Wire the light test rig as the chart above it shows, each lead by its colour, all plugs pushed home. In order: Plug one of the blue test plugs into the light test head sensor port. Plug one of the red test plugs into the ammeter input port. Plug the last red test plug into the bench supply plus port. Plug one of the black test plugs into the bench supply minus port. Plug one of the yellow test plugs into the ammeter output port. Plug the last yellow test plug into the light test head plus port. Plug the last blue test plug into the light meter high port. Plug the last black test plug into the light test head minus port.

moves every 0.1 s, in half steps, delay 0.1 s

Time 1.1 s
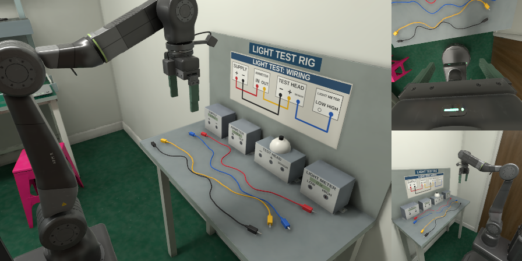C530 R485578421500600500548500412110e401540389

hold
B505500500
B517500500
B533500500
B546500500
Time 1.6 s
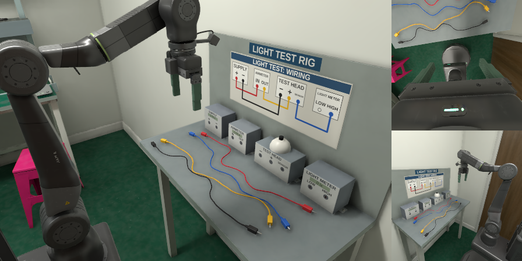C530 R490577423500600500548500412110e407540393

B552500500
R502500501 B550500501
B542500501
B529500500
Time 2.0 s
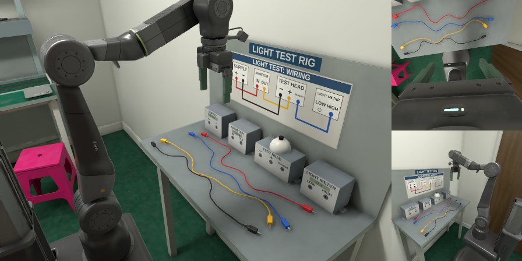C530 R509578434500600500548500412110e422540401

B512500500
hold
hold
hold
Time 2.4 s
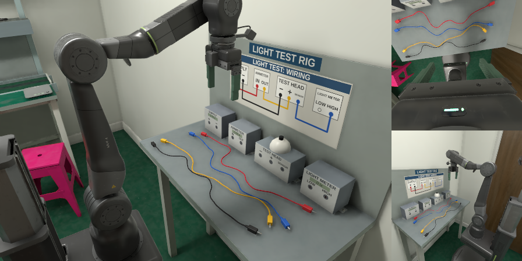C530 R512578436500600500548500412110e428540404

hold
hold
hold
hold
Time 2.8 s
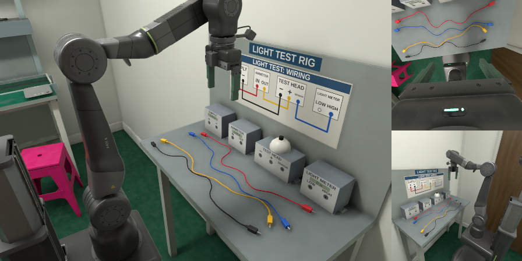C530 R513578436500600500548500412110e429540404

R498502503500498500500
R497504508500496500489
R494514523501488498500
R489526541501478498477
R482538561501468498500
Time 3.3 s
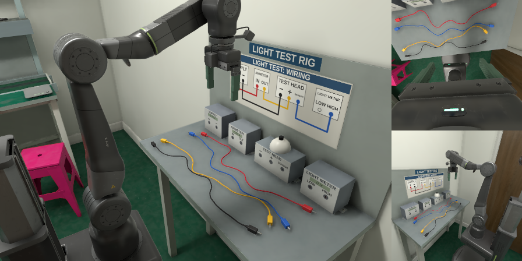C530 R512579438500600500552500415110e428540404

R478548577502460497466
R475554588502454497500
R476556590504450498460
R476558593504450498476
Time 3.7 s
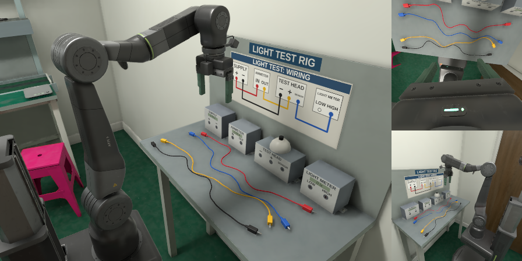C530 R508590454502600501574500433089e428540406

R475558592504452498483
R475558592504452498500
R476558593506450499488
R476558593504450501500
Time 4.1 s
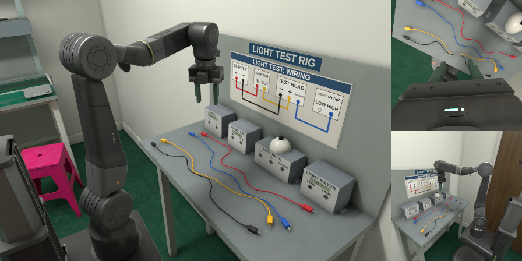C530 R502603475502600504594499466053e432541412

R476556590504450501489
R476556590504450501500
R476558590504452501494
R475558592504452501500
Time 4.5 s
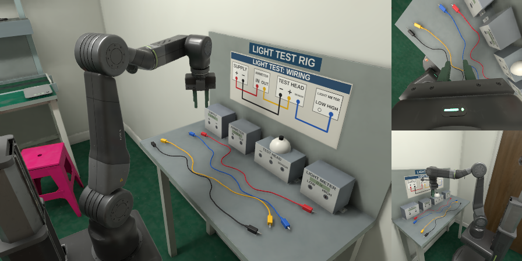C530 R497616496499600507600500504030e437543423

R475558592507452500500
R476568590506450502500
R477578589504450501500
R476588586504454501500
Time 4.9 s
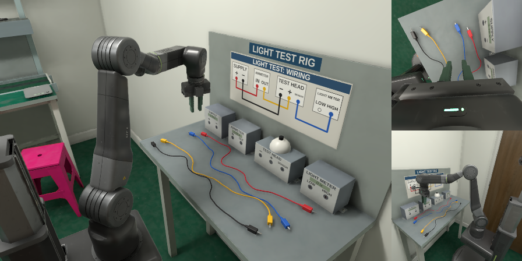C530 R492630517495599510592500540024e441548438

R478590577503458502500
R483580559503468502500
R490564542503478502500
R493542520502486501500
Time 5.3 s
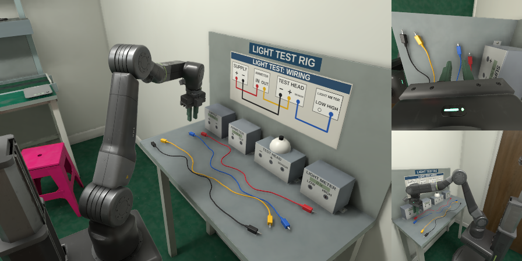C530 R487649534491599509574500567024e445557455

R497526508
R497512500
R498506499
R500502497
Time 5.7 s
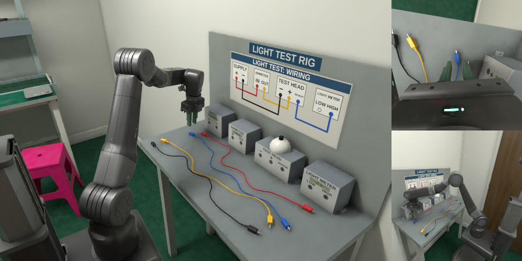C530 R486656537490599509570501571024e446561460

hold
hold
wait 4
R499496494
hold
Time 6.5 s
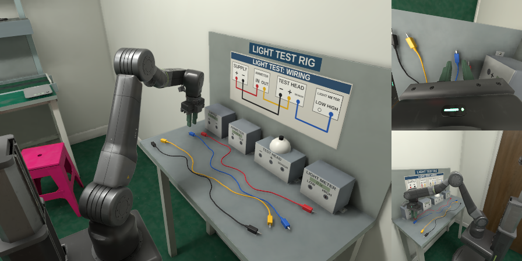C530 R486657537490599509570500571024e446561460

hold
hold
R500502497
R498508496
R498524496
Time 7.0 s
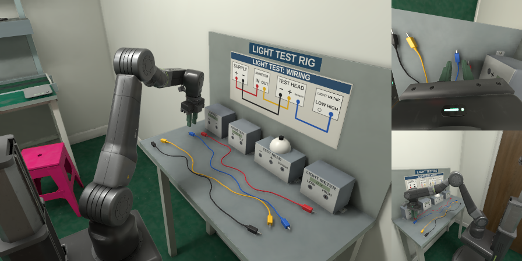C530 R486657537490599509570500571024e446560460

R497536498
R498542499
R500538497
R500528497
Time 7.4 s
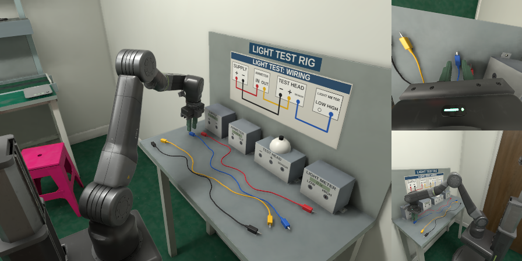C530 R486664537490599509570500571024e447562462

R500514497
hold
R500498497
hold
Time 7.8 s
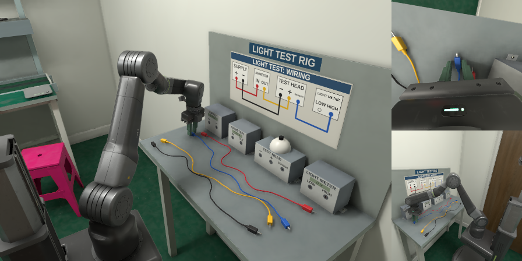C530 R486668537490599509570500571024e448564464

hold
R500500497
R500504497
R500506497
R500506497
R498506499
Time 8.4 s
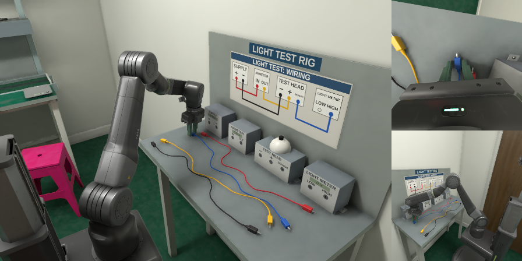C530 R486670537490599509570500571024e448564464

R498506499
R500506497
R500506497
R500506497
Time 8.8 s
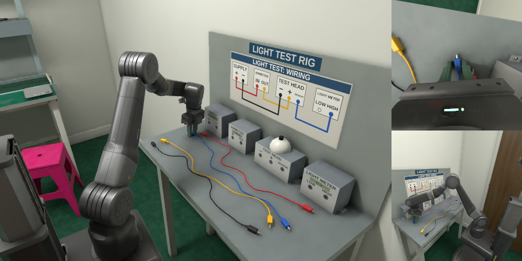C530 R486671537490599509570500571024e448565465

R500508497
R500498497
hold
hold
hold
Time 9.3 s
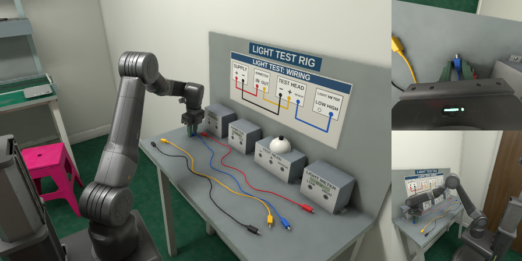C530 R486671537490599509570500571024e448565465

hold
hold
R500498497500500500476
hold
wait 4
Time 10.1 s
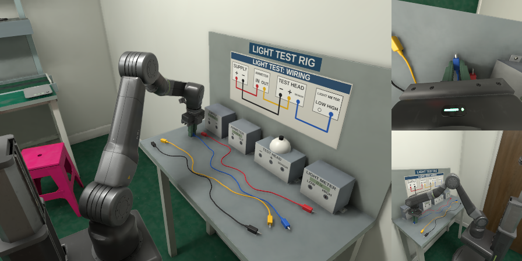C530 R486671537490599509570500571014e448565465

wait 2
R500494497
R500484497
R502460494
R506436487503504500500
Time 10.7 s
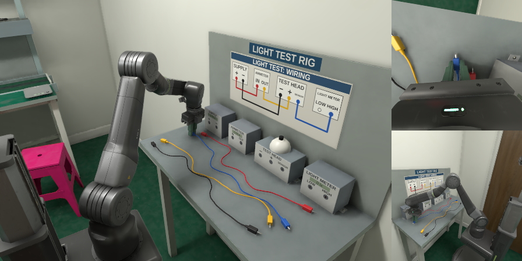C530 R486669536490599509570501571014e448564464

R518414471503514500500
R533402452500526500500
R551410431499536502500
R561426416500544500500
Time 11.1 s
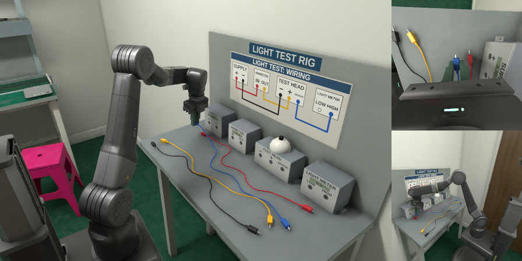C530 R492650529492599511580500560014e447557454

R568452406500548500500
R569476402500550500500
R570492403498552499500
R569498404498552499500
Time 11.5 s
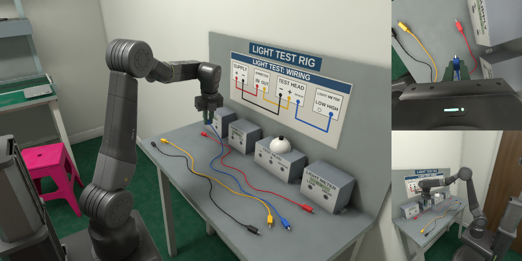C530 R507642508496599514596500527014e448551440

R568500403500550500500
R569498402500550500500
R570498403498552499500
R570500403498552499500
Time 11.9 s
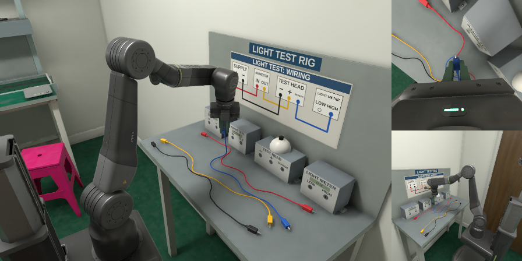C530 R522642487501599514599501488014e451548431

R568500403500550500500
R568500403500550500500
R569504404498552499500
R569516404498552499500
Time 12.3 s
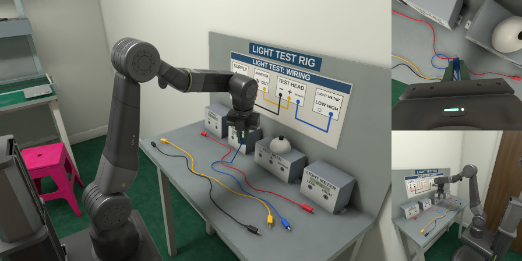C530 R540642464507599512584501446014e457548424

R571538408500550500500
R570560417500546500500
R564572437498538499500
R554570457498528499500
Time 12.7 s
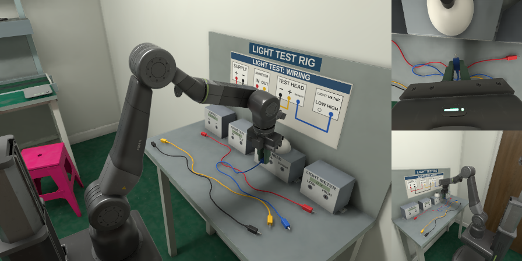C530 R554652447510599510563501422014e466551422

R538548480498516499500
R523524494500508500500
R510506502
R505500503
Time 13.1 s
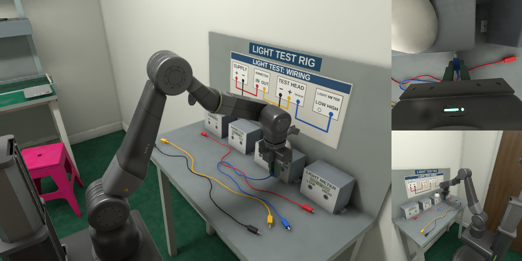C530 R562661443511599508554501416014e476557423

hold
hold
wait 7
R498500503
hold
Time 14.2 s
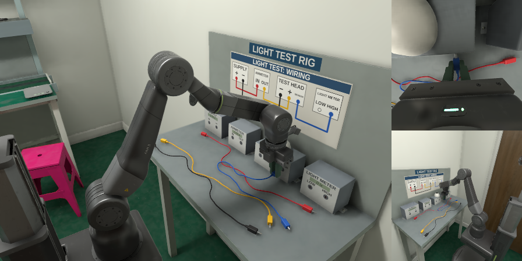C530 R562661444511599508554501416014e477557424

hold
hold
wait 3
R500496500
R503494502498500499500
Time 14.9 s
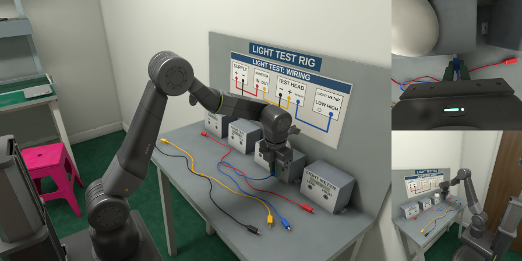C530 R562661444511599508554501416014e477557424

R505494503
R505496506500502497500
R507496505
R507498505501500498500
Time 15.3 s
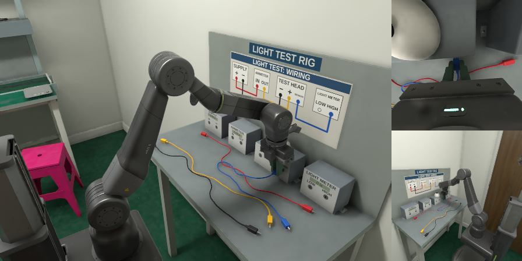C530 R564661445512599507553500415014e477558424

R508498506
R511498508502500497500
R515498510
R516496511503500492500
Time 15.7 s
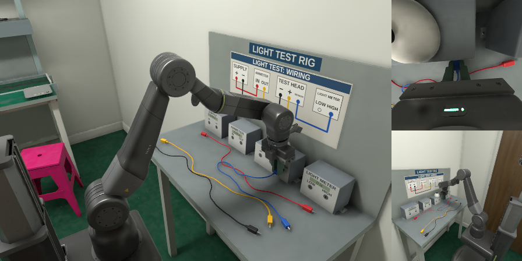C530 R565661446512599507553500415014e478558425

R518494513
R521494515505500493500
R525494517
R525494517504498491500
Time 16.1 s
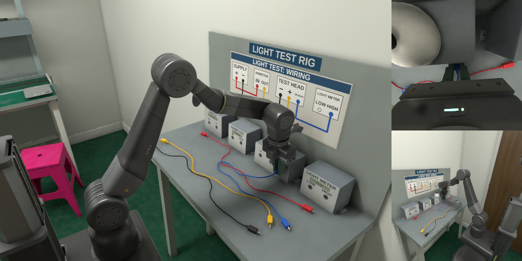C530 R566661446512599508553500415014e479559425

R526494518
R530494521
R533494523
R503502502500500500500
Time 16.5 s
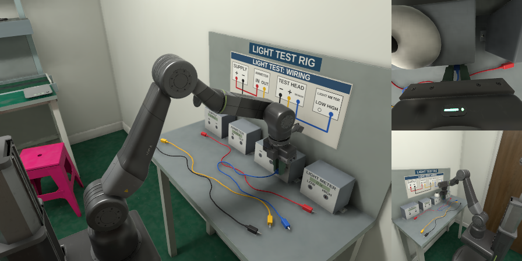C530 R566661446511599507553500415014e480560426

hold
hold
hold
hold
hold
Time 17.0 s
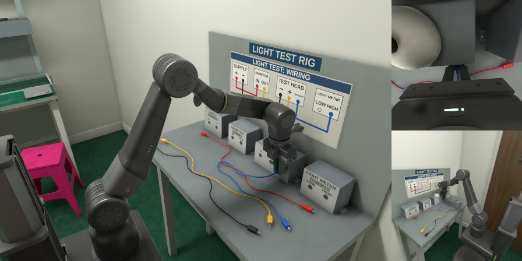C530 R566661446511599507553500415014e480559426

R502504504
R499504502
R497502500
R496502499
hold
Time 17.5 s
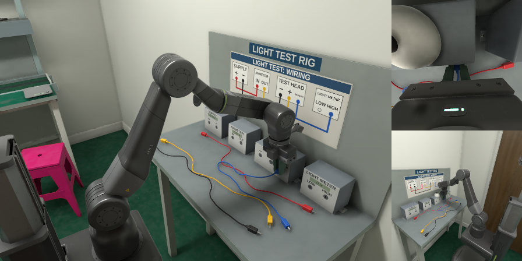C530 R566661446512599507553500415014e479559426

hold
R497502500499500502510
hold
R497500500
R499498502
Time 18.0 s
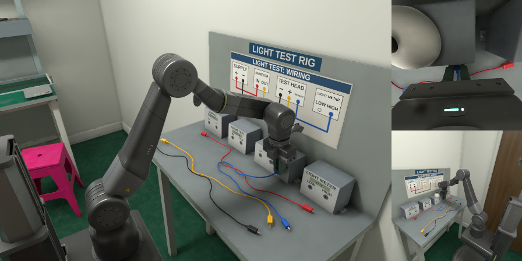C530 R566661446511599507553500415014e479559426

hold
R498496499
R495490497
R492484494
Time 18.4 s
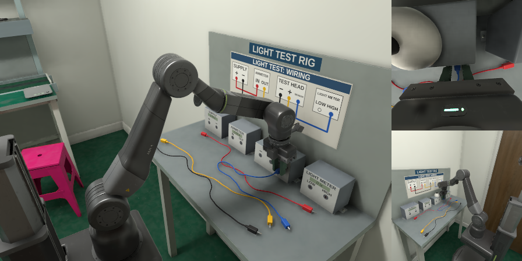C530 R566661447511599506553500415024e480559426

R484472489
R478460482500504500500
R485460472503516500500
R495472462503528502500
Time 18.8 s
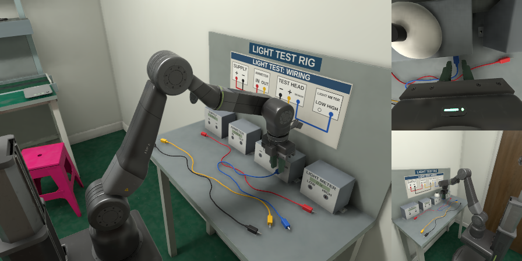C530 R563655444511599506552500415024e475556423

R510488454503544502500
R522500447504558501500
R527506441507564500500
R528506439507568500500
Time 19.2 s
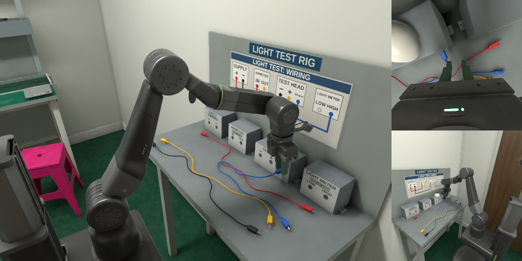C530 R565652435512599506522503403024e475555419

R529504437506570499500
R530506440507568497500
R530508440507568497500
R528512442505566496500
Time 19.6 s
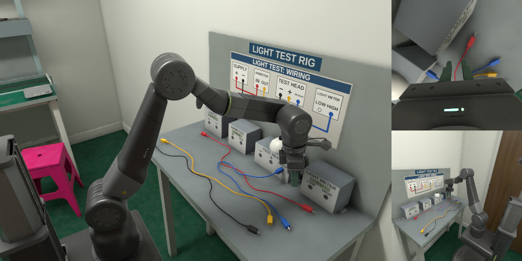C530 R572653421515599504471508405024e479557415

R524518451503556495500
R518522464503542495500
R512522479502526497500
R504516491501514498500
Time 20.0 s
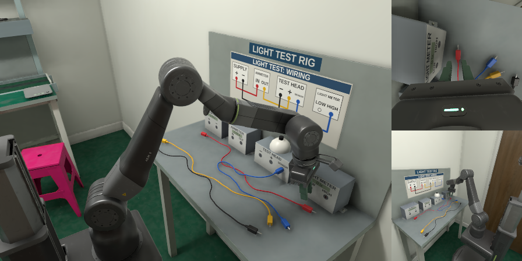C530 R578658410519598501434513426024e484559412

R500510497
R498506499
hold
R499500502
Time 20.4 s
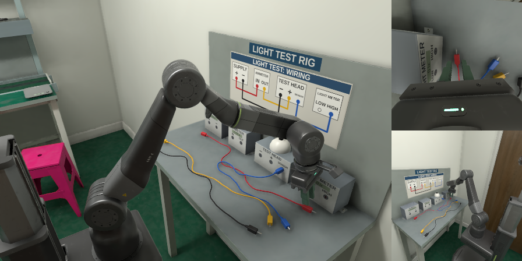C530 R579661409519598500430514430024e486561412

hold
hold
hold
R497502500
R499506502
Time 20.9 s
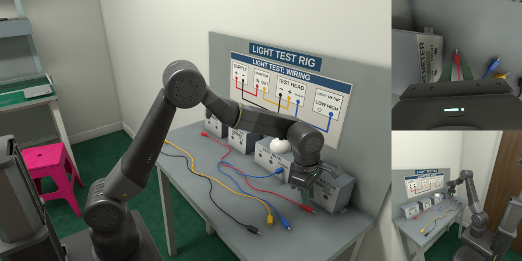C530 R579661409519598500430514430024e486561412

R502518501
R503530502
R502536504500498500500
R499534504500498500488
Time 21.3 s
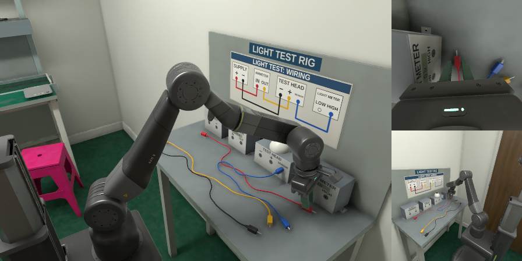C530 R580666409519598500430514430024e488562412

R500522503
R499510502
hold
R497502500
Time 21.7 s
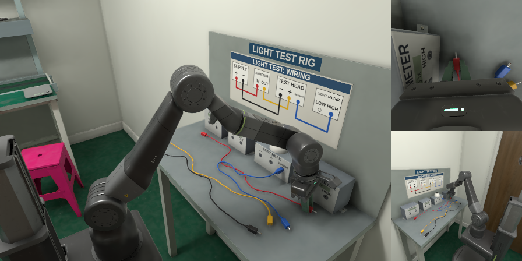C530 R580670410519598500430514430015e490564413

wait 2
R497496500
R496486499500500500490
R490460500
R484434506500496500500
R470410523499486502500
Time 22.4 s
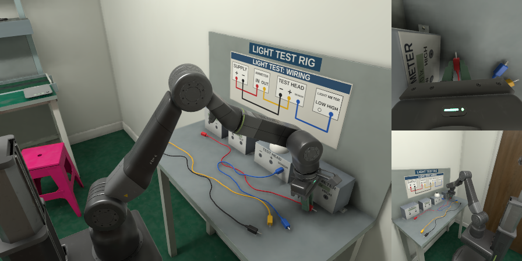C530 R579665410519598500431514429015e486561412

R457400543498478503500
R443410568496470502500
R434428583496462502500
R431454596498458503500
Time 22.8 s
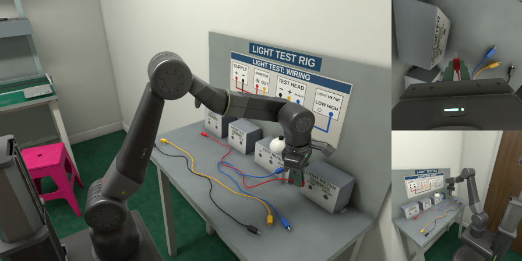C530 R571647419518598501442512419014e475554414

R432478601498458503500
R433494602496458502500
R435496603496458502500
R435498603496458502500
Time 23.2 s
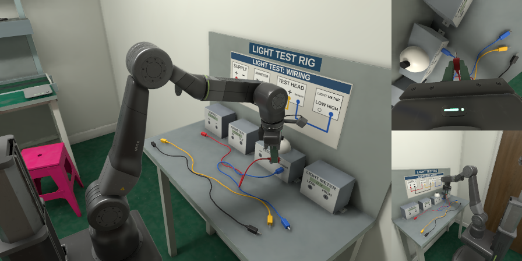C530 R556641441516599504471508405014e463549419

R433500602497458500500
R435498601497456500500
R435498601497456500500
R435502601497458500500
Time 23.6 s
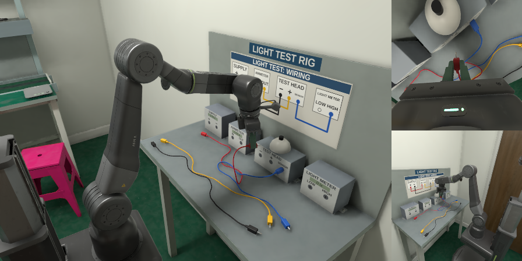C530 R542641464514599505503505400014e456548425

R435510601497458500500
R437534600497458500500
R444558598497460500500
R461572587498468499500
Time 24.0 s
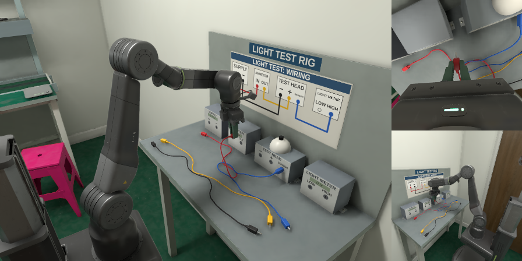C530 R528644486512599506535502406014e453549433

R477570572500476500500
R492550546500484500500
R503526524501492498500
R506510509
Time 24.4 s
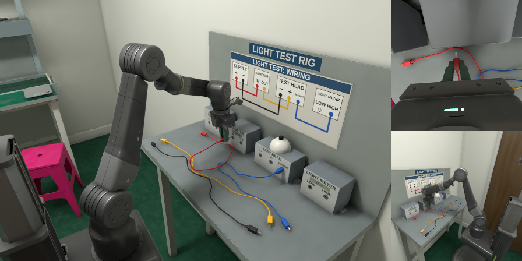C530 R523659503511599506554500416014e456556446

R505500503
R503498500
hold
hold
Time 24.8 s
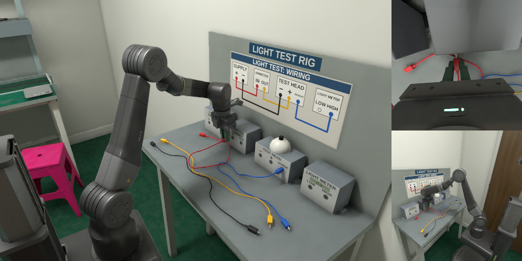C530 R524660504511599507554500416014e457556446

hold
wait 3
R501498496
hold
hold
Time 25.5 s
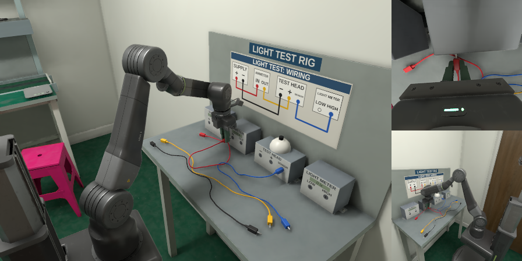C530 R524660504511599507554500416014e457556446

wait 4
R501498498
R506496502
R508496503
R509498501
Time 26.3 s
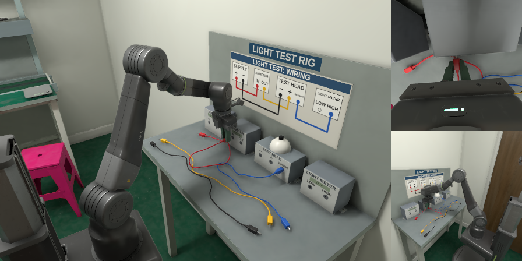C530 R525660504511599507554500416014e457556447

R509500501
R509498504501500498500
R511498505
R513498506502500497500
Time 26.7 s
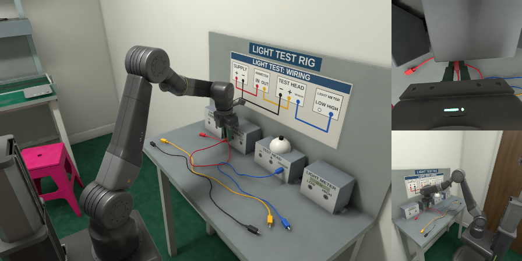C530 R526660505511599507554500416014e459557448

R516498509503500495500
R518498510
R518498510503500495500
R521498512505500493500
